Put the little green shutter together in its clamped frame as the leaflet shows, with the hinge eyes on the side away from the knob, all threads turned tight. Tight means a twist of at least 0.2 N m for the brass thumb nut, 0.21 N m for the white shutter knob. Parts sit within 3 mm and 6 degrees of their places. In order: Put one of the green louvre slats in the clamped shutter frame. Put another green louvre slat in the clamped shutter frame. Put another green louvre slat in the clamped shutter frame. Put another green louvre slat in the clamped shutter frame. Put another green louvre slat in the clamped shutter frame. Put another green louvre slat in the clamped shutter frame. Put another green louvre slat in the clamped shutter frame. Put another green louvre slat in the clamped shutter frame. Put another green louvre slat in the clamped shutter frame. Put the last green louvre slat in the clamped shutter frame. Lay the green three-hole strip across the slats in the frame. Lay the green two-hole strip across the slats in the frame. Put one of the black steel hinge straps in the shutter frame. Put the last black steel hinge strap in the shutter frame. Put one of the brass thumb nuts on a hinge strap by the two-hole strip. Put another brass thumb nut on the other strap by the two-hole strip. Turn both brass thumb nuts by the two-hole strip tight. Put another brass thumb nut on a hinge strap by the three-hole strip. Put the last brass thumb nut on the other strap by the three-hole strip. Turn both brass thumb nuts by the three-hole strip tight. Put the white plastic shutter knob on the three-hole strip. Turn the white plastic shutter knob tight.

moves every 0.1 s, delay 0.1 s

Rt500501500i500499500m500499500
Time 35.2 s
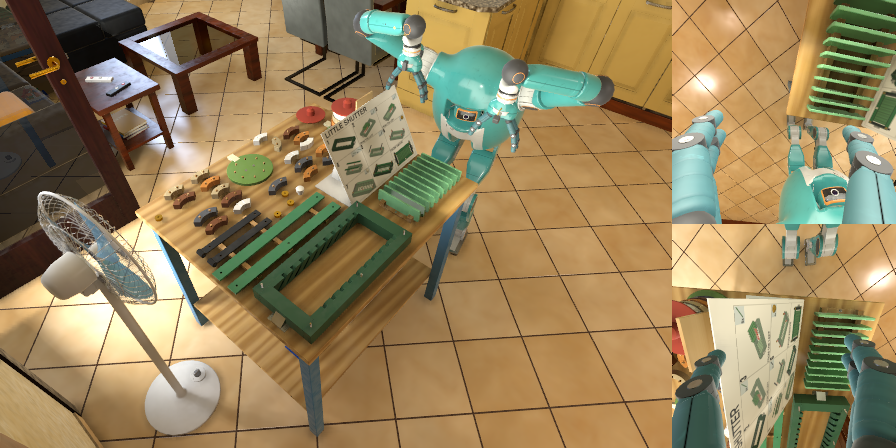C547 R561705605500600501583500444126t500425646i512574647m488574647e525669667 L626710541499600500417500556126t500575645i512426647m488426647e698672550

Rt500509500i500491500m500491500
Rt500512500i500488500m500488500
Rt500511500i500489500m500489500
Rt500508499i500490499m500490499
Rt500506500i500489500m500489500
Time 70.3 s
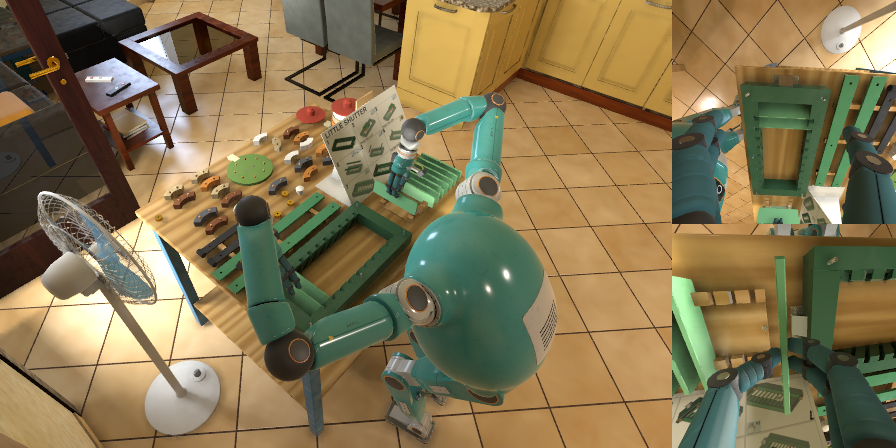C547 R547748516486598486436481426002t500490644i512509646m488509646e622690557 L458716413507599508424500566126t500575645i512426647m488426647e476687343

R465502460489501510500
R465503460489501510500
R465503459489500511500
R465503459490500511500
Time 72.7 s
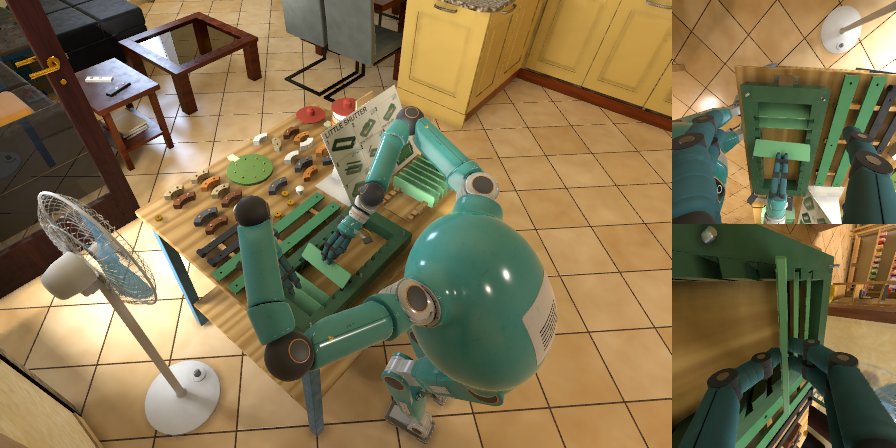C547 R492757454445566448458425449002t500490644i512509646m488509646e558697548 L458716413507599508424500566126t500575645i512426647m488426647e476687343

R499504496
R497505496
R494507496499498498500
R492509495498497497500
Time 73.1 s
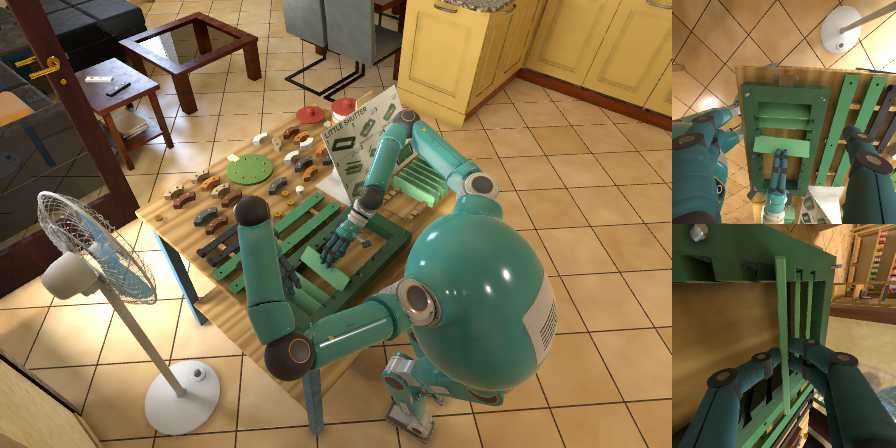C547 R491759452445566448458425449002t500490644i512509646m488509646e555699546 L458716413507599508424500566126t500575645i512426647m488426647e476687343

R491511494498497498500
R491513492t500523487i500480490m500478489
R491513491500499499500
R492513491500500499500e488507492
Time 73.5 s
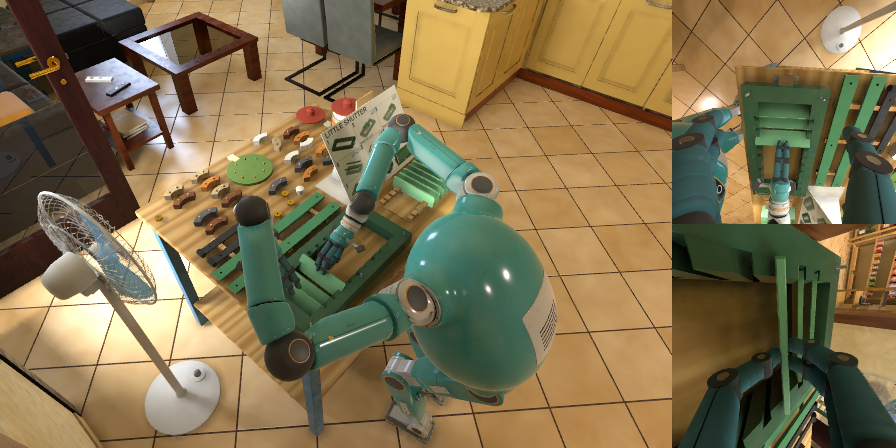C547 R488764448449566444458425450002t500491644i512509646m488509646e551701544 L458716413507599508424500566126t500575645i512426647m488426647e476687343

R494510493
R496507495
R498504498
hold
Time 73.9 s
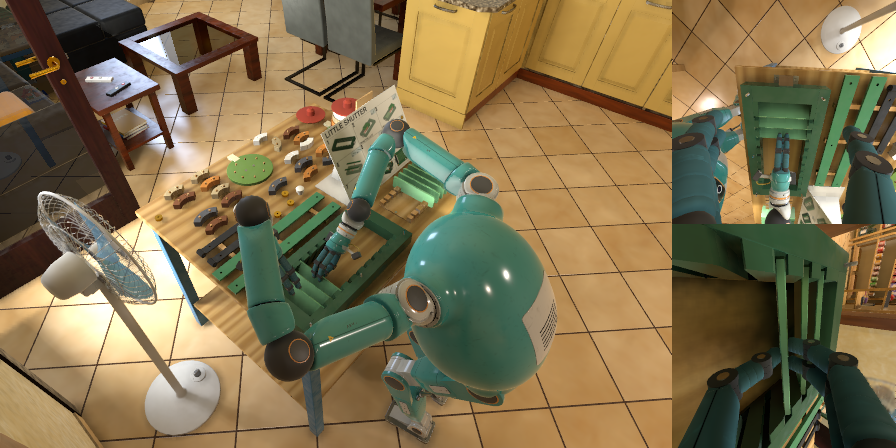C547 R485768445450566444457425450002t500490644i512509646m488509646e547704541 L458716413507599508424500566126t500575645i512426647m488426647e476687343

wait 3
Rt500512495i500490496m500489495
Rt500499500i500499500m500499500
Rt500499500i500501500m500501500
R500500501t500497500i500502500m500502500
R503496504i500503499m500503499
R507490508
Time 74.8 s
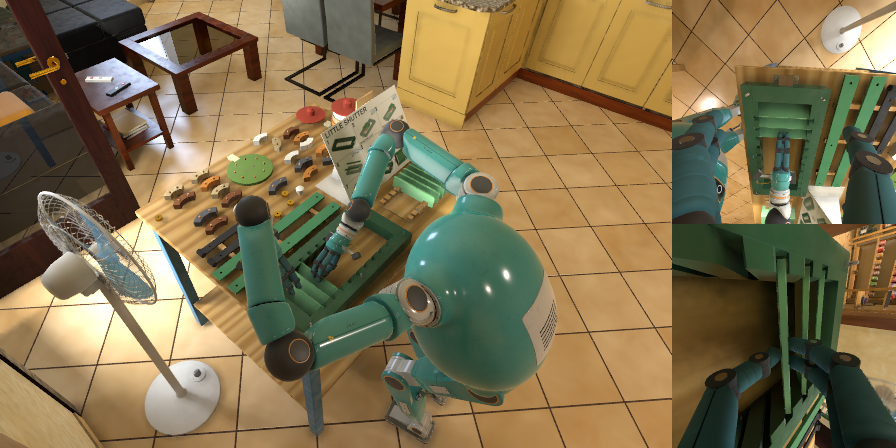C547 R485768446450566445457425450008t500488645i512512647m488512647e547705541 L458716413507599508424500566126t500575645i512426647m488426647e476687343

R513481514
R519473520t500499500m500502500
R524475527503500498500t500498500
R529481532505499495500i500501501
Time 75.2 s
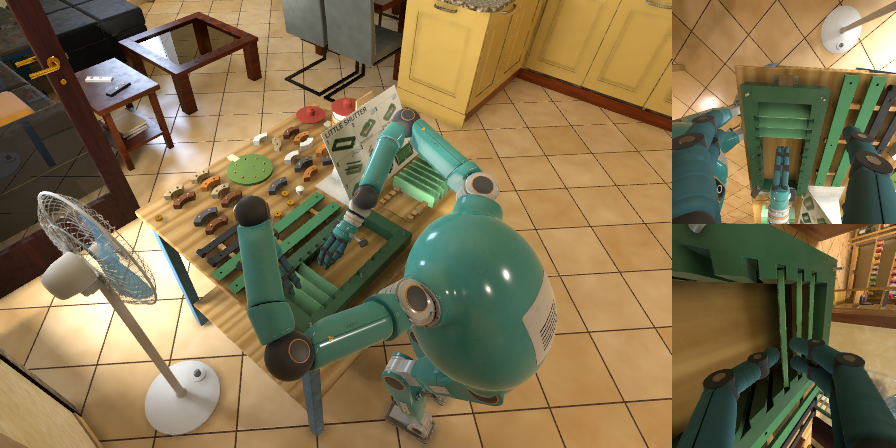C547 R492759453449566445457425449011t500486645i512514646m488514646e555697546 L458716413507599508424500566126t500575645i512426647m488426647e476687343

R532489537507500493500t500498501e542464510
R534495540509500492500
R536498541510500491500
R536499541510500491500
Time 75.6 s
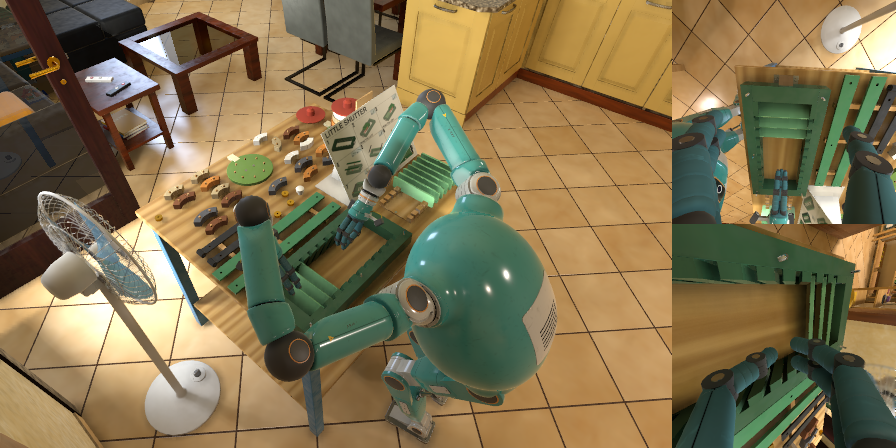C547 R506755470456577453450436442014t500484646i512515647m488515646e573683551 L458716413507599508424500566126t500575645i512426647m488426647e476687343

R536499541510499491500e545498512
R536499541509499491500e545500509
R536499541509500491500e545502507
R536499541510500491500
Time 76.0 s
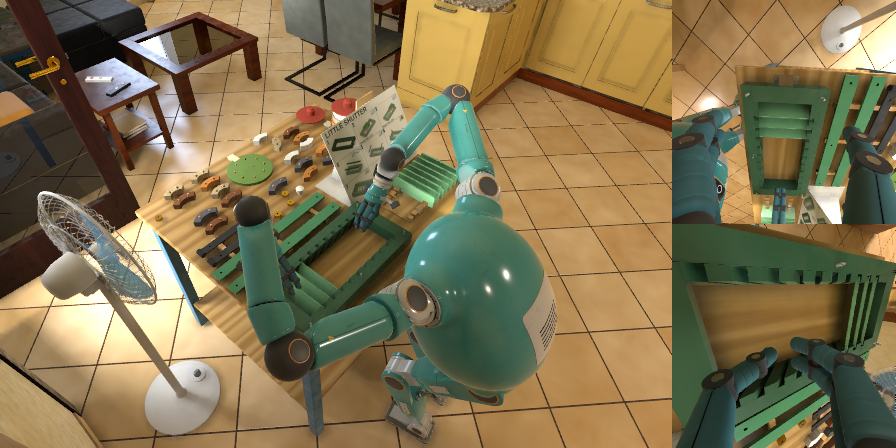C547 R522754488467587464443451434014t500484646i512515647m488515646e593683556 L458716413507599508424500566126t500575645i512426647m488426647e476687343

R536498541510500491500
R536498541510500491500
R535499542510500490500
R535499542510500490500
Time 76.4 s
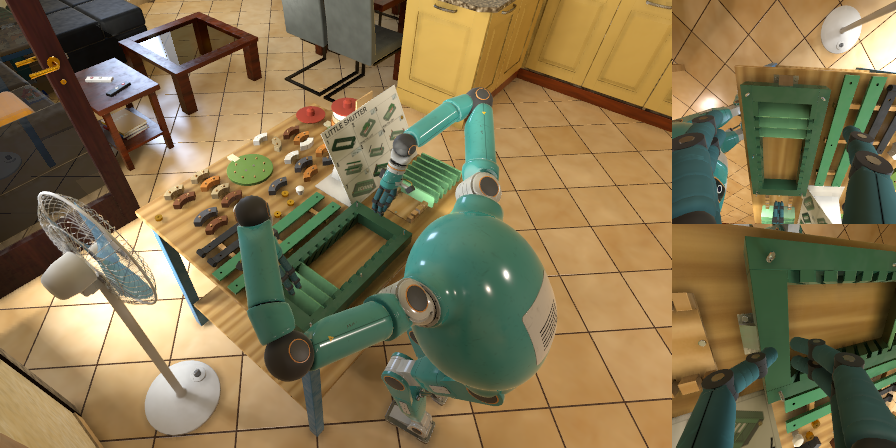C547 R538754505478595476438468428014t500484646i512515647m488515646e612686558 L458716413507599508424500566126t500575645i512426647m488426647e476687343

R535499542510500491500
R536498542510500491500
R536498542510500491500
R535500542510500491500
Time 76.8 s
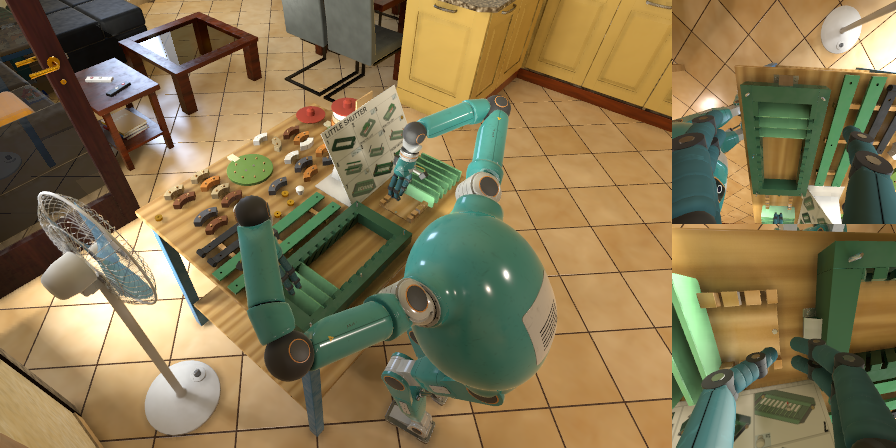C547 R554753523490599489435486425014t500484646i512515647m488515646e628692556 L458716413507599508424500566126t500575645i512426647m488426647e476687343

R531505539508500493500
R527508534506500495500
R520510524504500497500
R512509514
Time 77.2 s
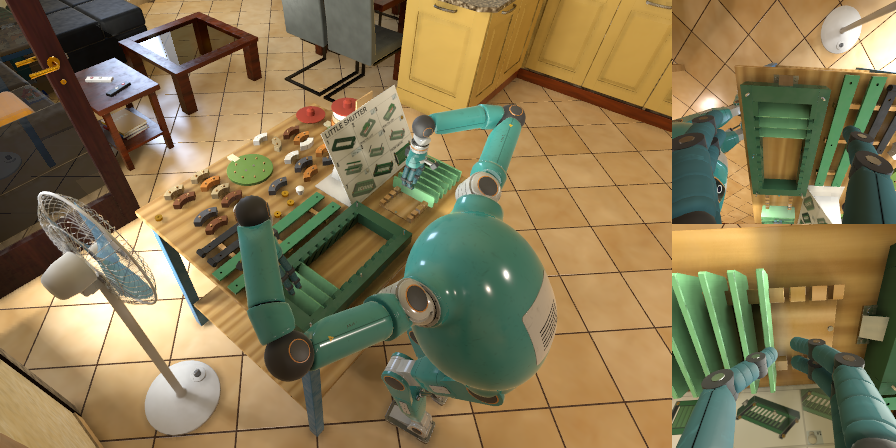C547 R567755539499600499435498424014t500484646i512515647m488515646e640698553 L458716413507599508424500566126t500575645i512426647m488426647e476687343

R506505507501500499500
hold
hold
hold
hold
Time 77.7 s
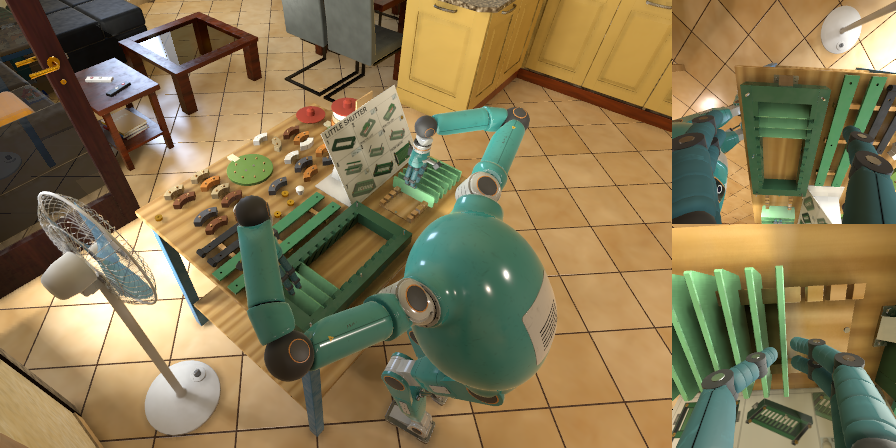C547 R570757541500600500435500424014t500484646i512515647m488515646e644700551 L458716413507599508424500566126t500575645i512426647m488426647e476687343

R500504500
R499508500
R499512500
R500514500
R501512500
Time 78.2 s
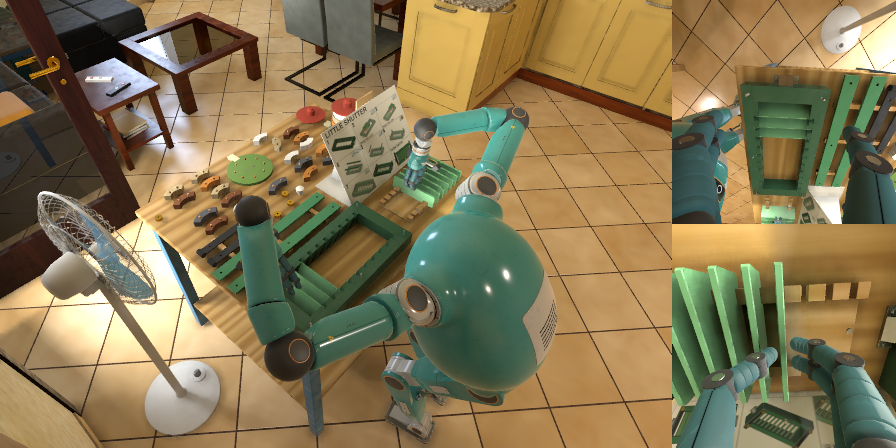C547 R569760542500600500435500424014t500484646i512515647m488515646e643700551 L458716413507599508424500566126t500575645i512426647m488426647e476687343

R500508500t500505500i500496500m500496500
Rt500506500i500495500
Rt500506500i500495500m500495500
Rt500506500i500495500m500495500
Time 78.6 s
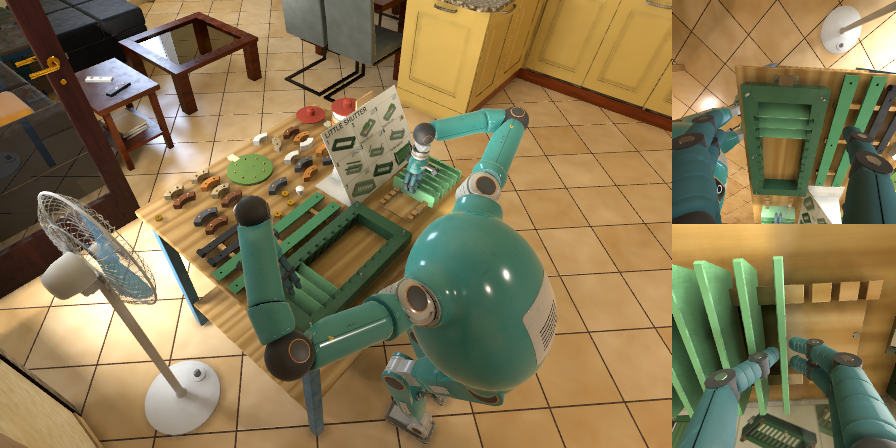C547 R569764542500600500435500424008t500488646i512512647m488513646e643700551 L458716413507599508424500566126t500575645i512426647m488426647e476687343

Rt500501499i500499499m500498500
Rt500511495i500492496m500493497
Rt500520489i500484493m500485493
Rt500527483i500479489m500480489
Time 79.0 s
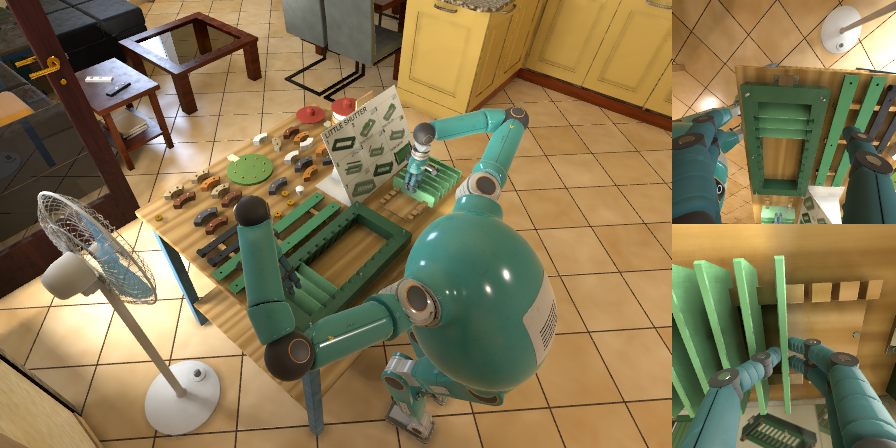C547 R569764542500600500435500424004t500490646i512511646m488511647e643700551 L458716413507599508424500566126t500575645i512426647m488426647e476687343

Rt500526484i500479490
R500499500m500480490
R500494500t500525485
R500486499
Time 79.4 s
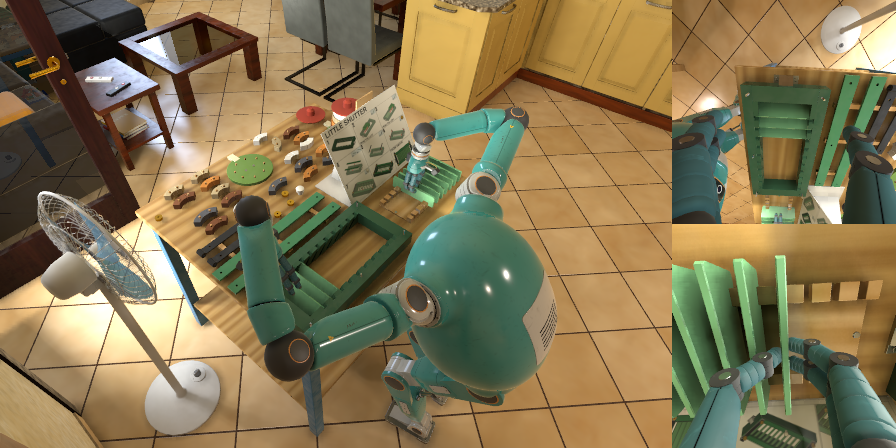C547 R569763542500600500435500424002t500491645i512510646m488510646e643700551 L458716413507599508424500566126t500575645i512426647m488426647e476687343

R498474497
R494466493
R486469484497500502500
R478477475495500504500
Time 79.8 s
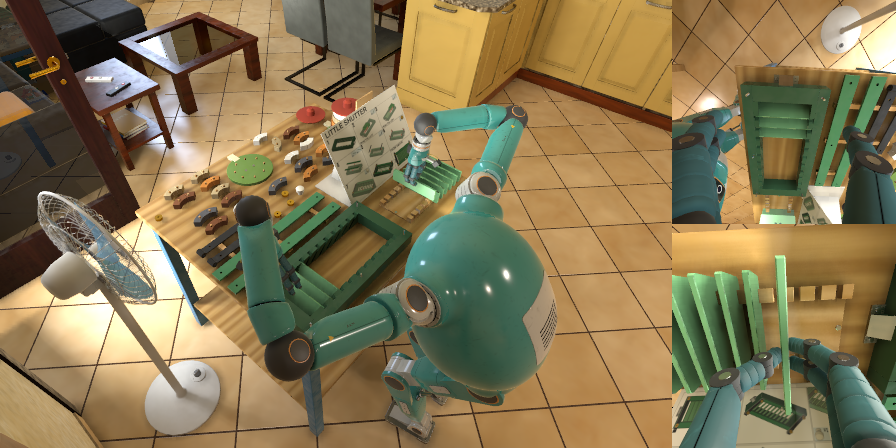C547 R567752539499600500435499424002t500491645i512510646m488510646e642699552 L458716413507599508424500566126t500575645i512426647m488426647e476687343

R472488467493500507500
R468498462491500509500
R466502460489501510500
R465502460489501510500e476488505
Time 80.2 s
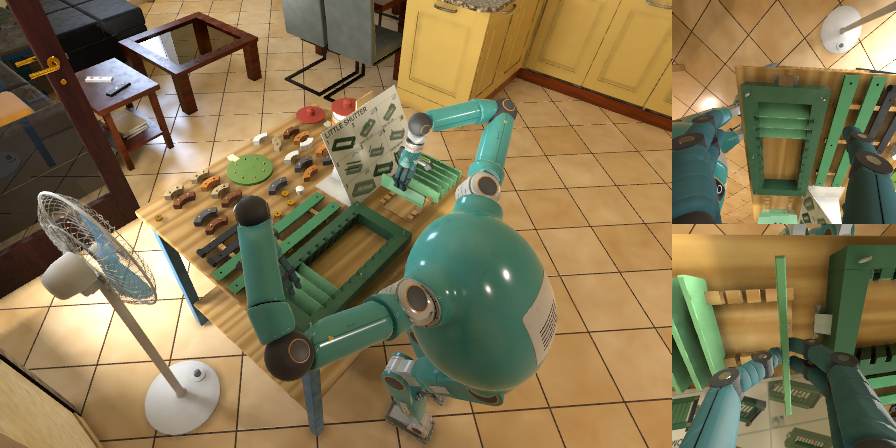C547 R554748524488599489435484425002t500491645i512510646m488510646e633694555 L458716413507599508424500566126t500575645i512426647m488426647e476687343

R466502460489500510500
R466502460489500511500
R466503460489500511500
R465503460490500510500
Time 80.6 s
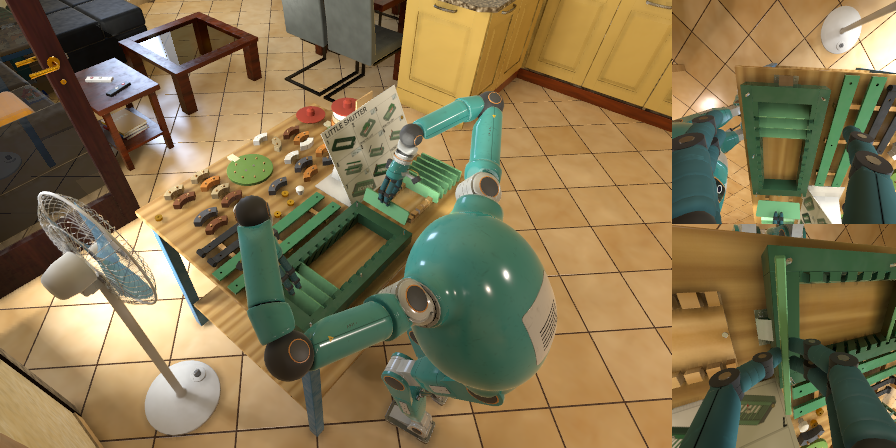C547 R539748507474593474439463430002t500491645i512510646m488510646e622689557 L458716413507599508424500566126t500575645i512426647m488426647e476687343

R465503460490501510500
R465503460489501511500e463492500
R465503460489500511500e460493498
R465502460489500511500e458496497
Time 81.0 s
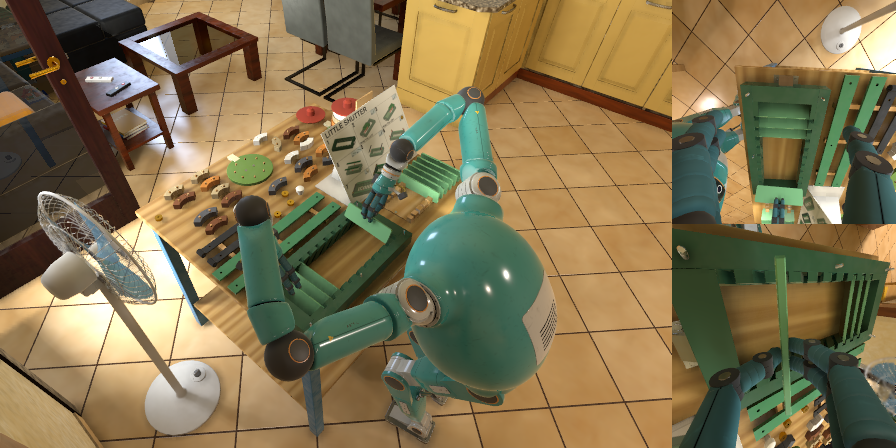C547 R524749489461583461445445437002t500491645i512510646m488510646e605685558 L458716413507599508424500566126t500575645i512426647m488426647e476687343

R465503461489501511500e457498495
R466503461490501510500e454503493
R469506463492500508500e453510493
R473509467494500507500e456518494
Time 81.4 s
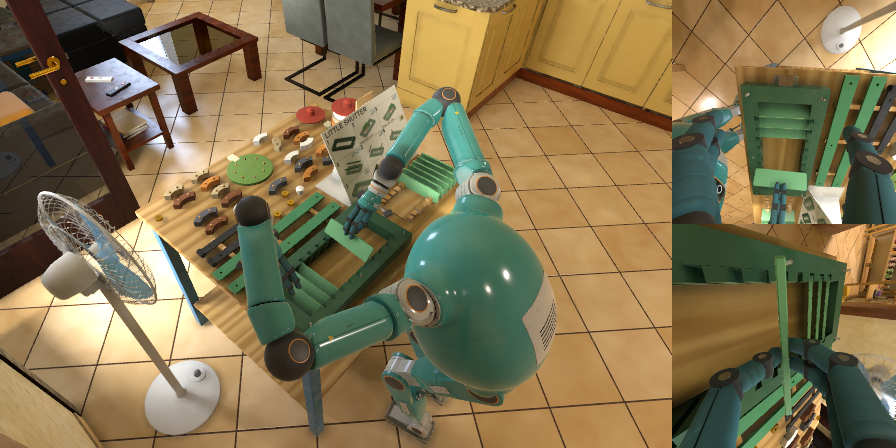C547 R508751472449571450453429447002t500491645i512510646m488510646e586684556 L458716413507599508424500566126t500575645i512426647m488426647e476687343

R480510477496500504500
R488508487498500502500
R494504495
hold
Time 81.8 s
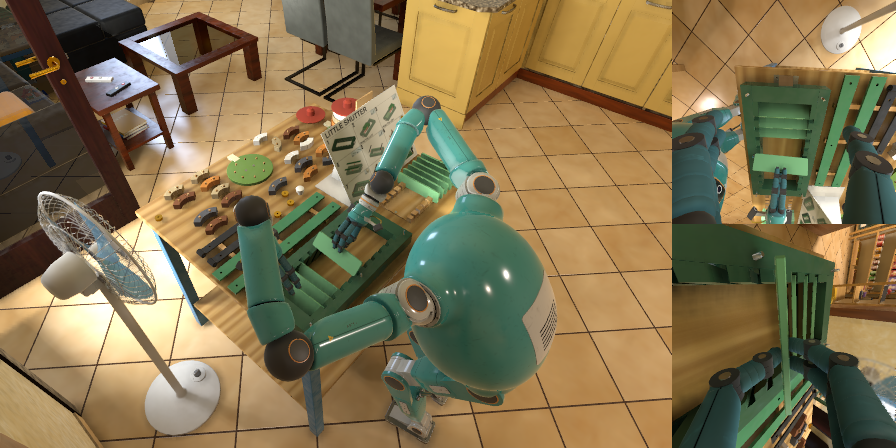C547 R501754463446566447457425450002t500491645i512510646m488510646e571691553 L458716413507599508424500566126t500575645i512426647m488426647e476687343

hold
hold
hold
R498503499
R496506497501500500500
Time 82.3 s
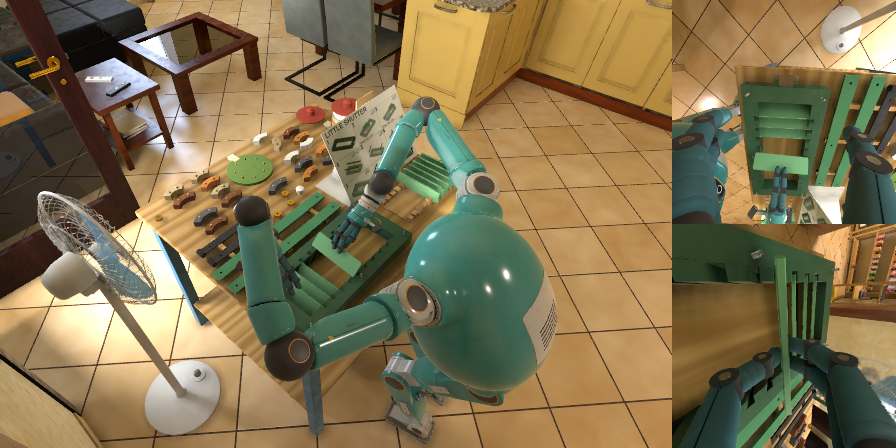C547 R501754463446566447457425450002t500491645i512510646m488510646e570691553 L458716413507599508424500566126t500575645i512426647m488426647e476687343

R495507496
R496507495
R498506495
R499505495
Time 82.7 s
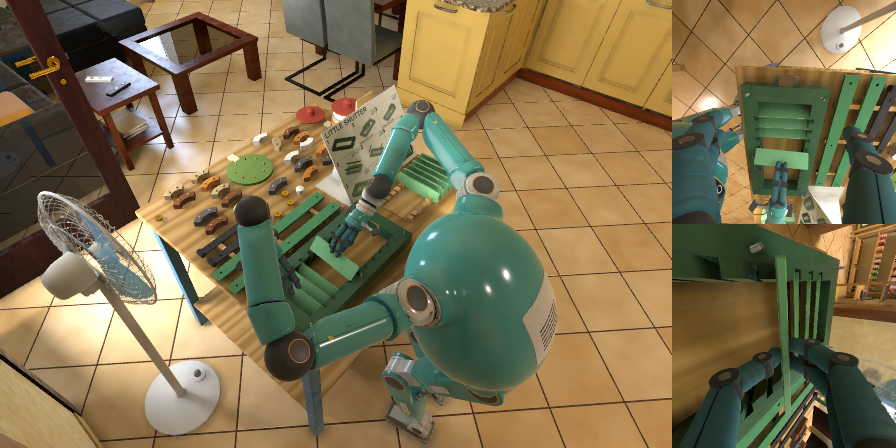C547 R499757461446566448457425450002t500491645i512510646m488510646e567694552 L458716413507599508424500566126t500575645i512426647m488426647e476687343

R498505495
R497506495
R495507496499499499500
R493508496498497498500t500524486i500478489m500479489
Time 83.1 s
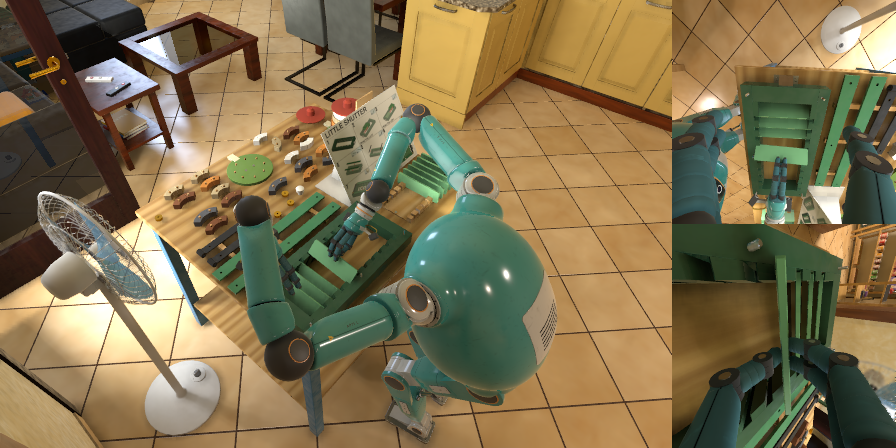C547 R497760459446566448457425450002t500491645i512510646m488510646e564697551 L458716413507599508424500566126t500575645i512426647m488426647e476687343

R491511494498497498500
R490513492499498498500
R491513491
R492512491
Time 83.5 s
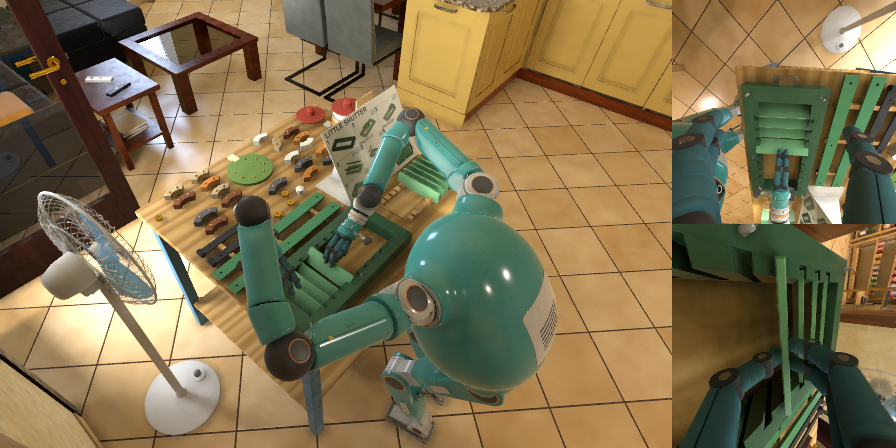C547 R494764456450566444457425450002t500491645i512510646m488510646e559699549 L458716413507599508424500566126t500575645i512426647m488426647e476687343

R494510492
R496507495
R497504498
hold
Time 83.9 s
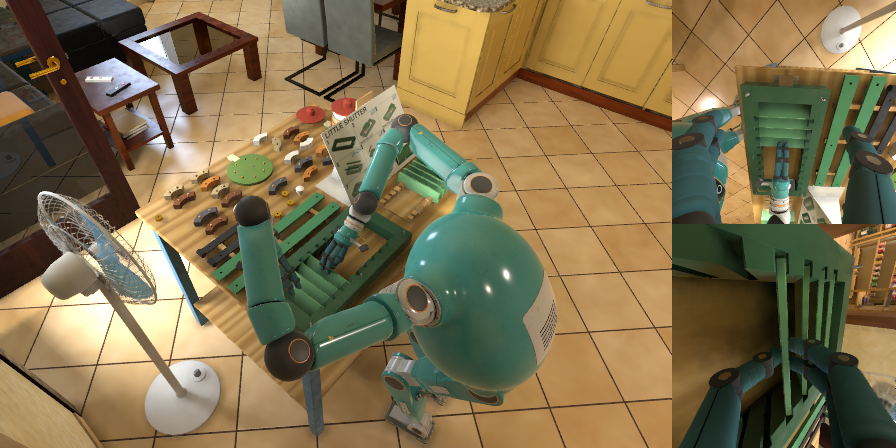C547 R491768453450566444457425450002t500491645i512510646m488510646e554704547 L458716413507599508424500566126t500575645i512426647m488426647e476687343

R500500500
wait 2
Rt500513494i500489495m500489495
Rt500501500i500499500m500499500
Rt500499500i500501500m500501500
R501500500t500497500i500502500m500502500
R503496503t500497499i500503499m500503499
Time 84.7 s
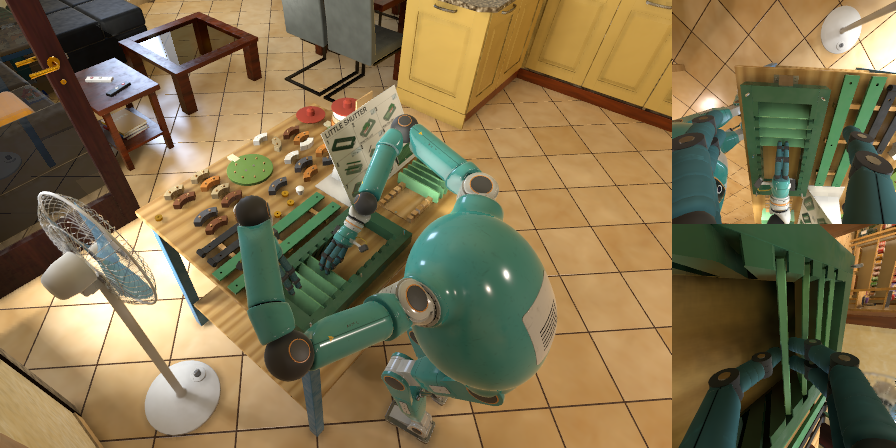C547 R491768453450566444457425450005t500490646i512512647m488512647e554704547 L458716413507599508424500566126t500575645i512426647m488426647e476687343

R507491508e510487504
R512481515i500502500m500502500e520474507
R518474520t500498500
R524475526502500498500t500498501
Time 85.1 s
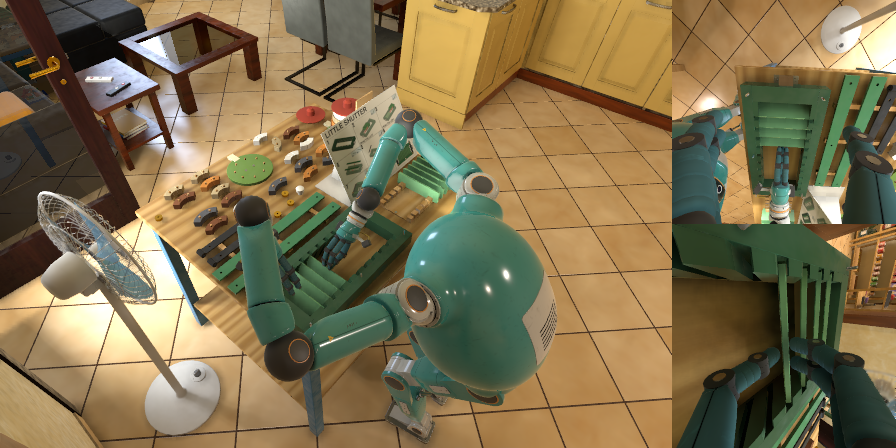C547 R494764456450566444457425450010t500487645i512514646m488514646e559698549 L458716413507599508424500566126t500575645i512426647m488426647e476687343

R529481532505500495500
R532489537508500493500t500498500
R534495539509500492500t500499500
R535498541509499491500
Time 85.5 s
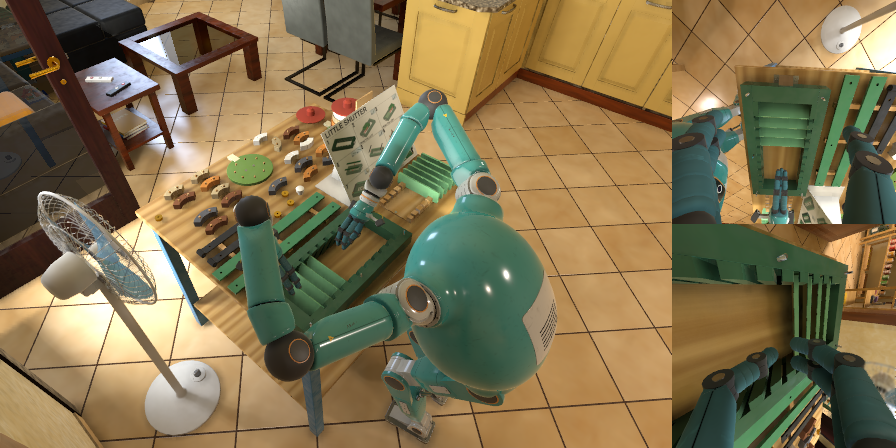C547 R506756470454572449453431445013t500485646i512515646m488515646e577683552 L458716413507599508424500566126t500575645i512426647m488426647e476687343

R535499541510499491500e547500510
R536498540510499491500e546501506
R536498540510500491500e545505505
R536499541510500491500e544508503
